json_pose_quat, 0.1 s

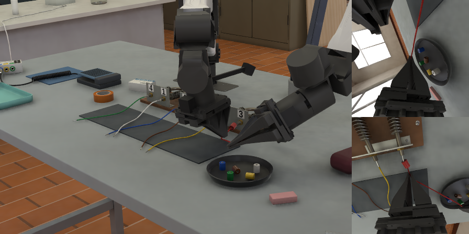R 386 25 844, -14 7 -99, 8 99 6, 5. L 487 128 874, 78 -47 -42, -14 53 -84, 1. Camera 1302 758 1293, -68 -65 -33, -68 73 -4
{"right": {"position": [0.386, 0.025, 0.844], "rotation": [0.072, -0.040, -0.996, -0.033], "gripper": 0.005}, "left": {"position": [0.487, 0.128, 0.874], "rotation": [0.350, -0.264, 0.801, -0.409], "gripper": 0.001}}

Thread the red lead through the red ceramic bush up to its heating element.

{"right": {"position": [0.385, 0.027, 0.846], "rotation": [0.074, -0.039, -0.996, -0.039]}, "left": {"position": [0.488, 0.129, 0.884], "rotation": [0.361, -0.256, 0.797, -0.412], "gripper": 0.000}}
